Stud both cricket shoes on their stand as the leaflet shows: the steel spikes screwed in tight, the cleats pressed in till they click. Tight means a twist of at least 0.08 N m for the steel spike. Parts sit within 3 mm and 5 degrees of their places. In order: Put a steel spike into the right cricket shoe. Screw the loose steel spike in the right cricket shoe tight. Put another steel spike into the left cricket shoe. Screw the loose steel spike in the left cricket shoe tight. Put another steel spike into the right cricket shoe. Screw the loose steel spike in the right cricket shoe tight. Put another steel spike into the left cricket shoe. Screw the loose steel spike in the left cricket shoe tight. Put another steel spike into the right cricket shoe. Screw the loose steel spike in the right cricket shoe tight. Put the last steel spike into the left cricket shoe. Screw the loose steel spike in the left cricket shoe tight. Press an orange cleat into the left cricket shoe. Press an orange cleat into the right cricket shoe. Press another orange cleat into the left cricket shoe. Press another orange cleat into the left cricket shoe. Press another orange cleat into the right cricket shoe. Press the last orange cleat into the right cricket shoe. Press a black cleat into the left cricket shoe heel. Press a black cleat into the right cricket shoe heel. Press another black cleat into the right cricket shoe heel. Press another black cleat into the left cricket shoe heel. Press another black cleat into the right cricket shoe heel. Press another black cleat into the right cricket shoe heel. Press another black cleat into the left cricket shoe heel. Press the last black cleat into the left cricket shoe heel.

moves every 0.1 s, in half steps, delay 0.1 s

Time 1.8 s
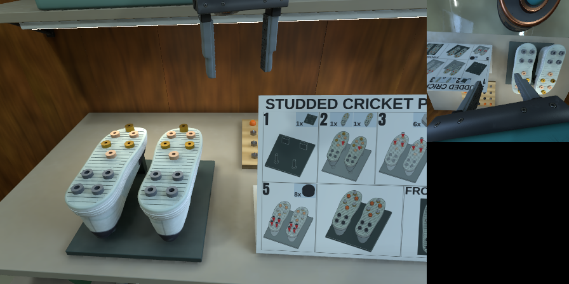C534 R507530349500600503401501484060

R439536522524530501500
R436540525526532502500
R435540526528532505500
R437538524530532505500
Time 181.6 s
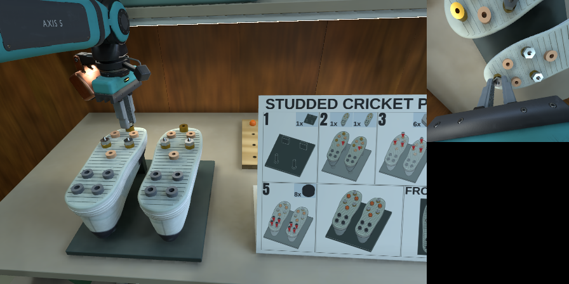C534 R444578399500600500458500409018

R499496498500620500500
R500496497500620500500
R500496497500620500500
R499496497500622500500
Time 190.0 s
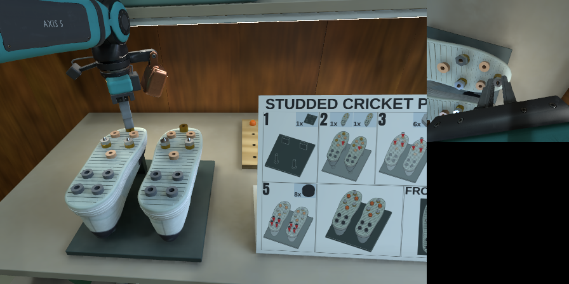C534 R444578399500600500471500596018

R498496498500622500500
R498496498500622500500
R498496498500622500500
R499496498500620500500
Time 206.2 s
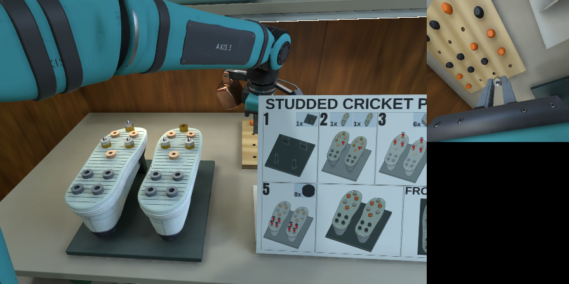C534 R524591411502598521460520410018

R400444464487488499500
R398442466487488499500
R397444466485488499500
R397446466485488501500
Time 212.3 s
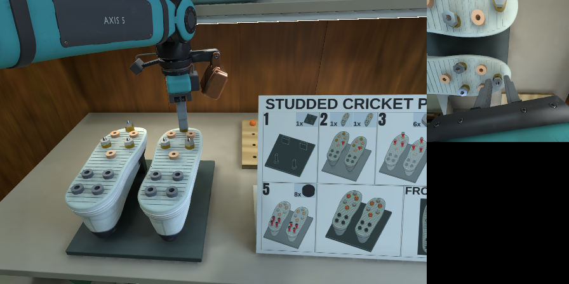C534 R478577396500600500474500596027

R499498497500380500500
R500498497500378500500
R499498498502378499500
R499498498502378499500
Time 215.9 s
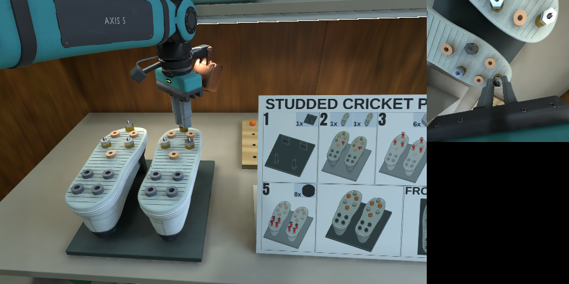C534 R478577396500600500441500581019

R498498499500620500500
R499498497500620500500
R498498498500622500500
R498498498500622500500
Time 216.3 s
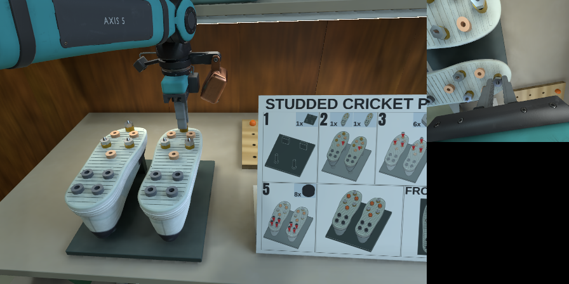C534 R478577396500600500517500599019

R498498499500622500500
R497496499500620500500
R499496498500620500500
R498496499500622500500
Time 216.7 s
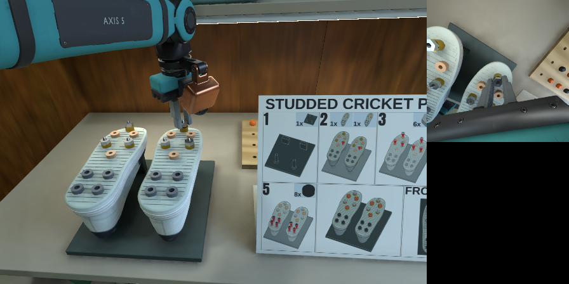C534 R478577396500600500583500556019

R498496499500614500500
R499496498500576500500
R498496498500534500500
R498496498500508502504
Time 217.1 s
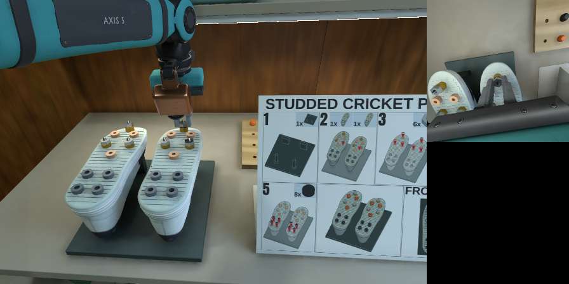C534 R478577396501600500600499496018

hold
hold
R498496498502500500500
hold
hold
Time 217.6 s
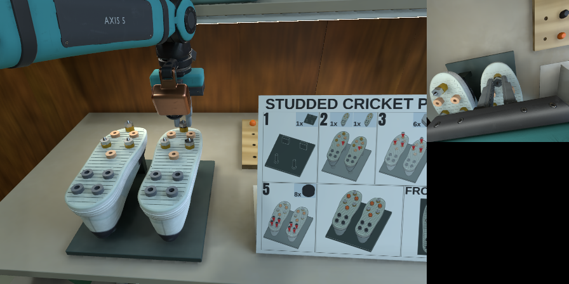C534 R478577396500600500600500495018

R498496498500456500510
R498496498500410500509
R498496498500382500500
R498498498500380500500
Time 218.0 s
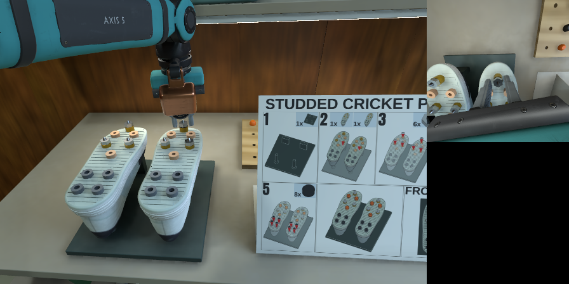C534 R478577396500600500598500521028

R499498497500380500500
R500498497500378500500
R499498499501378499500
R499498498502378499500
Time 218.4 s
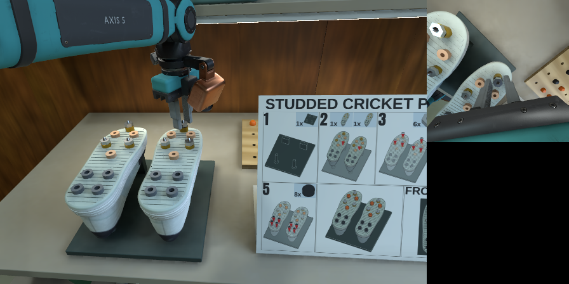C534 R478577396500600499553500585027

R499498496502380499500
R499498496500380500500
R498498498500380500500
R498498500500378500500
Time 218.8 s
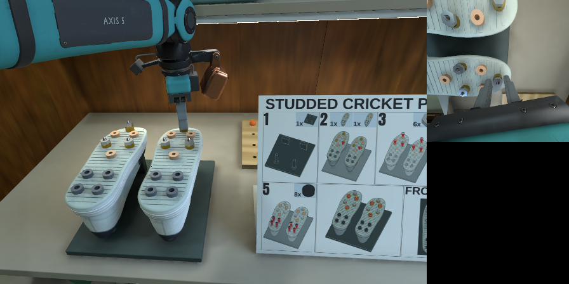C534 R478577396500600500475500597027

R499498497500378500500
R500496497500378500500
R500496497501380502500
R499496498501380502500
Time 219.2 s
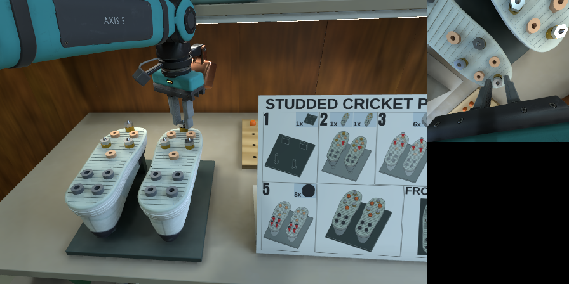C534 R478577396500600500413500549027

R499498498500380500500
R498498498500380500500
R498498498500378500500
R499498498500378500500
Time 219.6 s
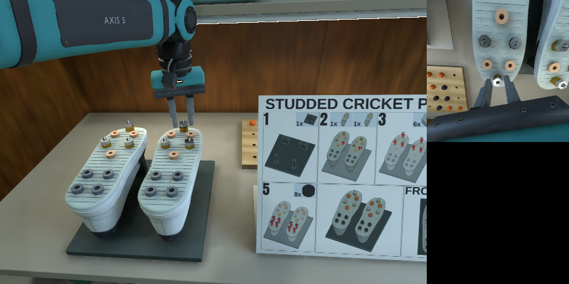C534 R478577396500600500404500471027

R499498497500378500500
R500498497500380500500
R499498498500380500500
R499496498500380500500
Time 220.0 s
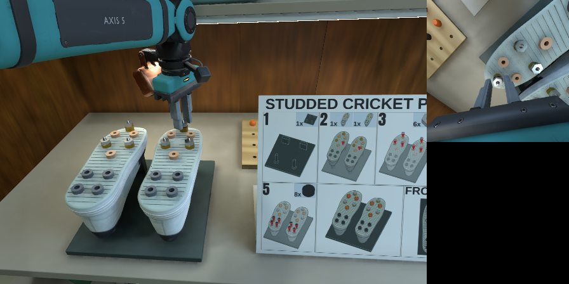C534 R478577396500600500455500411027

R498496499500380500500
R498498498500386500500
R498498498500424500500
R499498497500466500500
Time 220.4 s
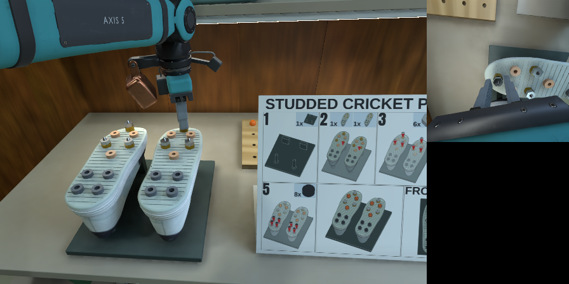C534 R478577396500600500531500405027

hold
hold
R499498497500500500500
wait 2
R499498497500544500486
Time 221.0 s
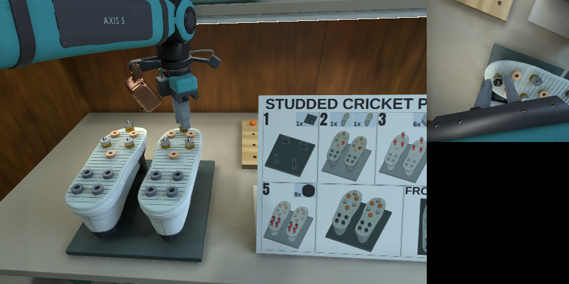C534 R478577396500600500546500411027

R499496497500590500500
R499496497500618500500
R498496498500622500500
R498496498500620500500
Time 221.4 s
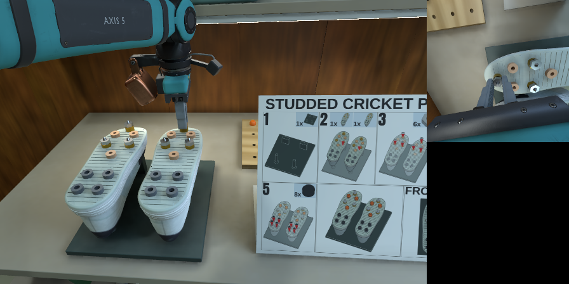C534 R478577396500600500491500400019

R500496498500620500492
R499496498500620500500
R499496498500622500500
R499496499501622499500
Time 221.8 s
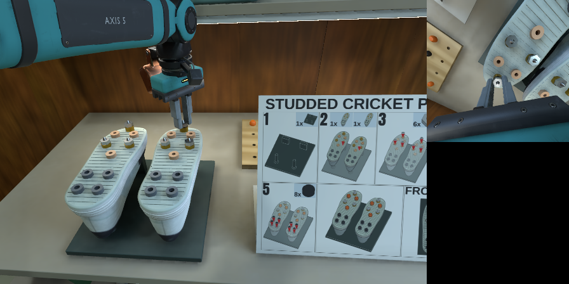C534 R478577396500600499422499438019

R499496497501622498500
R499496497502620501500
R498496498502620500500
R498496498500620500500
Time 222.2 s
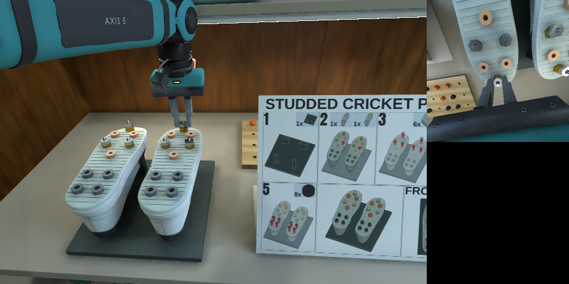C534 R478577396499600500401499513018

R498496499500620500504
R498496496500622500500
R498496497500622500500
R497496497500622500500
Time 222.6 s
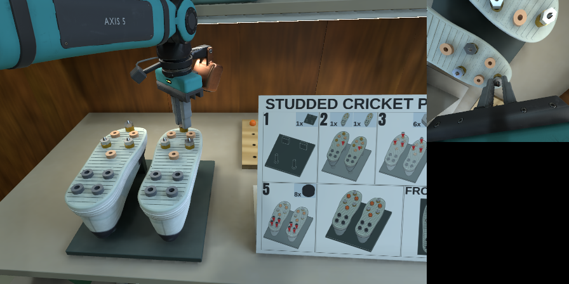C534 R478578396500600501441499581018

R497496498498620499500
R497496497498620499500
R498496498500620500500
R498496498500620500500
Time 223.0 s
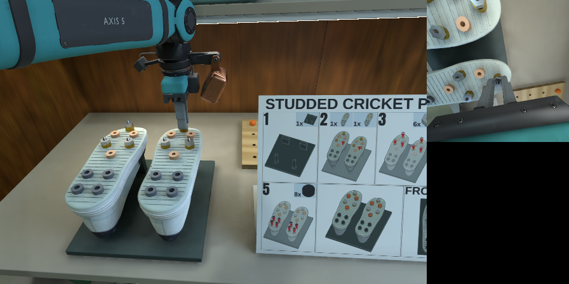C534 R478578396500600500517500599018

R498496499501622502500
R497496499500622500500
R497496500500620500500
R498496499500620500500
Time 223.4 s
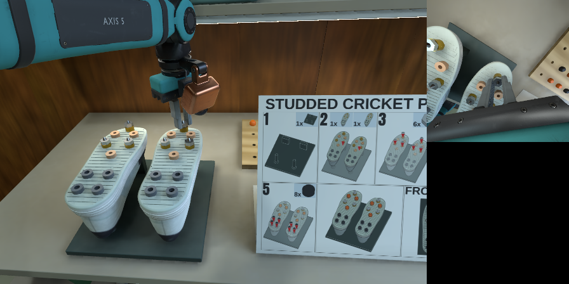C534 R478578396501600500583499556018

R498496499502614501500
R498496499502576501500
R498496500500534500500
hold
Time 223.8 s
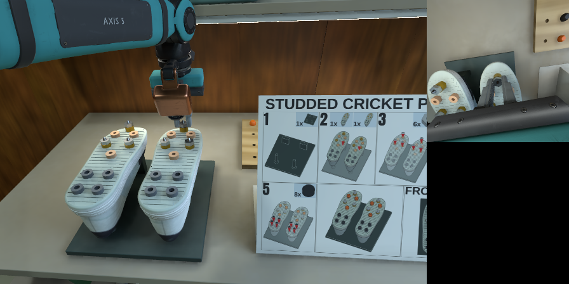C534 R478578396501600500600499497018

hold
hold
R498498498500500500500
hold
hold
hold
R498498498500500500500
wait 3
R498496498502460500510
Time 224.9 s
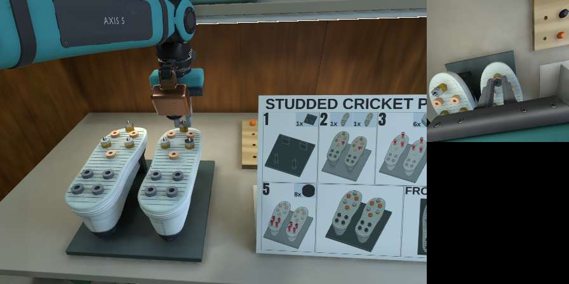C534 R478578396501600499600499494018

R498496498502420502509
R498496500500392500500
R498496500500384500500
R498496499500380500500
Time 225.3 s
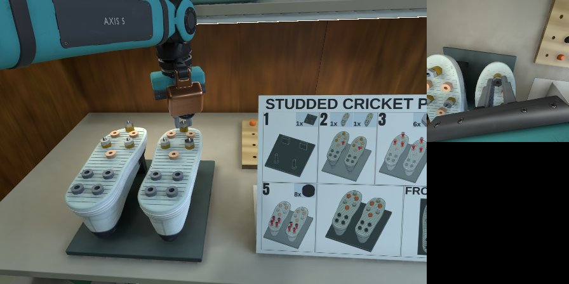C534 R478578396500600500594500535018

R499496497500378500500
R500498497500378500500
R499498498500378500500
R499498498502380499500
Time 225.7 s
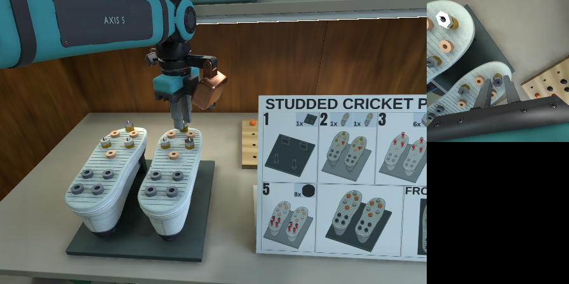C534 R478577396500600500539500592027

R497496496502380500500
R498496496502380500500
R498498498500378500500
R499498497500378500500
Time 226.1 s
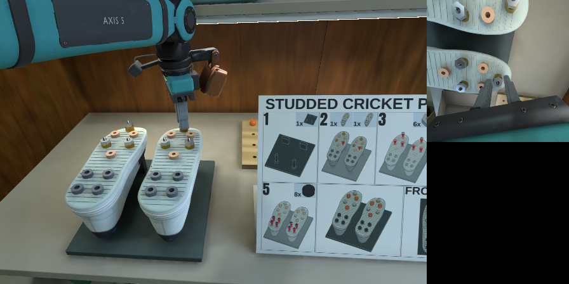C534 R478577396500600500461500592027

R498498499500378500500
R499496499500380500500
R499498498500380500500
R499498498500380500500
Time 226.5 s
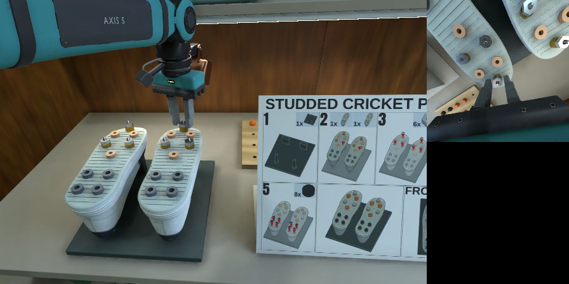C534 R478577396500600500407500536027

R499498496500378500500
R498498498500378500500
R499498498500380502500
R499498497499380502500
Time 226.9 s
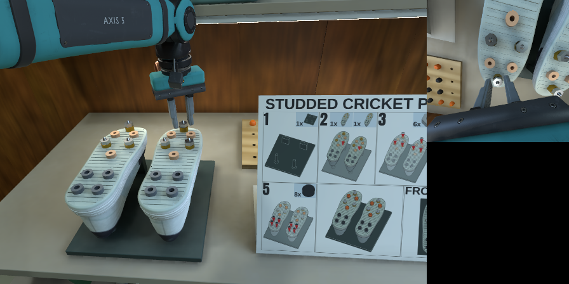C534 R478577396500600500410500457027

R500496497500380500500
R500496497500378500500
R499498498500378500500
R499498498500380500500
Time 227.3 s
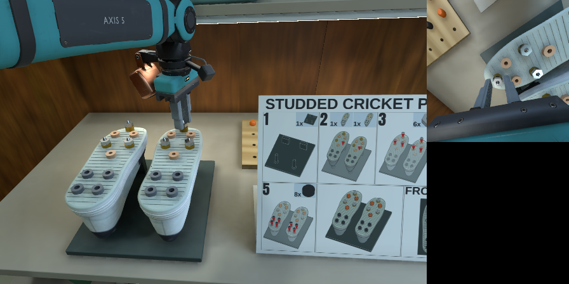C534 R478577396500600500468500405027

R498498498500382500500
R498496498500412500500
R499498498500454500500
hold
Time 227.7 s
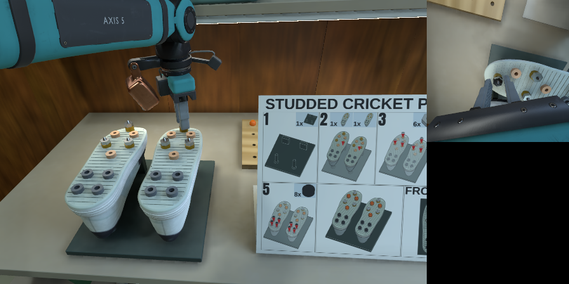C534 R478577396500600500541500409027

hold
hold
R498498499500542500486
R498498499500584500500
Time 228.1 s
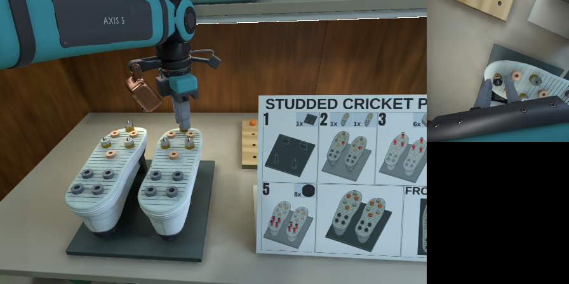C534 R478577396500600500546500411027

R499498497500612500500
R499498498500616500500
R500498498500614500500
R500496498500614500490
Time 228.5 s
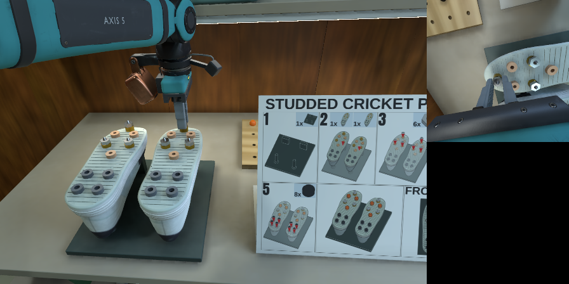C534 R478577396500600500484500401020

R499496498500614500500
R499496498500616500500
R499496499500614500500
R500496497500614500500
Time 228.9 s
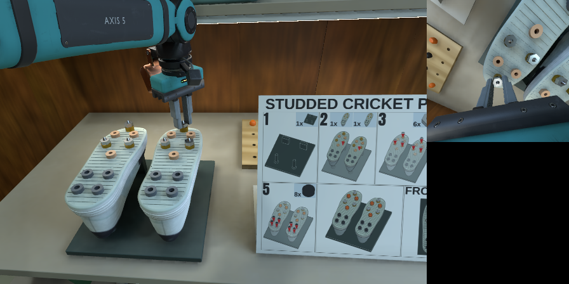C534 R478577396500600500421500439020

R499496497500614500500
R499496498500616500500
R498496498500614500500
R498496498500614500500
